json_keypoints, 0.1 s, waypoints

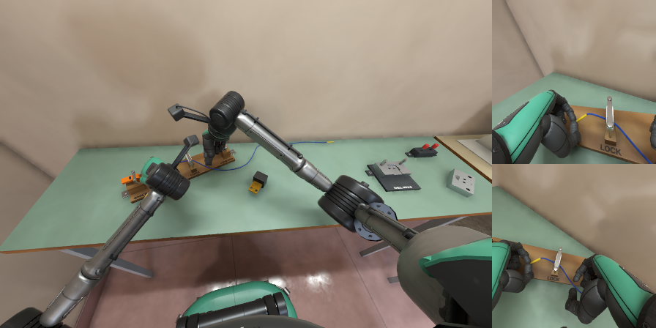R 514 25 67, -27 25 -93, 96 8 -26, 5, tips 17 32 107, 18 61 108, 6 44 74, -10 40 66, -21 39 59. L 514 143 33, 42 -11 -90, -57 -80 -17, 0, tips 18 -38 106, 19 -52 108, 7 -44 67, -10 -41 59, -21 -41 54. Base. Head -11 40. Camera 152 -17 459, 64 -15 -76, -19 -98 3
{"right": {"points": [546.0, -4.3, 178.3, 501.6, 24.4, 69.9, 525.6, 26.4, 63.4], "thumb": [17.3, 32.4, 106.5], "index": [18.1, 61.0, 108.1], "middle": [6.1, 43.7, 74.3], "ring": [-9.5, 40.4, 65.7], "little": [-21.3, 38.8, 59.4]}, "left": {"points": [464.0, 155.8, 141.0, 508.1, 134.8, 30.9, 519.6, 150.9, 34.2], "thumb": [17.6, -38.1, 106.0], "index": [19.1, -51.8, 107.7], "middle": [6.5, -43.8, 67.0], "ring": [-9.7, -41.2, 59.5], "little": [-21.4, -40.8, 54.0]}, "base": [0.0, 0.0, 0.000], "head": [-0.199, 0.700]}

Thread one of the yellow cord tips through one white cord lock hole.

{"right": {"points": [533.2, -29.6, 180.0, 482.5, 4.5, 76.0, 505.5, 3.1, 67.2], "thumb": [17.3, 32.8, 107.4], "index": [18.1, 60.9, 108.0], "middle": [6.1, 43.8, 74.5], "ring": [-9.6, 39.6, 66.1], "little": [-21.2, 38.8, 59.4]}, "left": {"points": [459.5, 166.5, 138.1, 499.4, 143.6, 26.9, 503.9, 163.2, 26.3], "thumb": [17.7, -41.2, 104.6], "index": [19.7, -48.3, 105.4], "middle": [6.5, -45.4, 63.6], "ring": [-10.6, -42.9, 56.2], "little": [-21.5, -42.0, 51.7]}, "base": [0.0, 0.1, 0.000], "head": [-0.197, 0.700]}
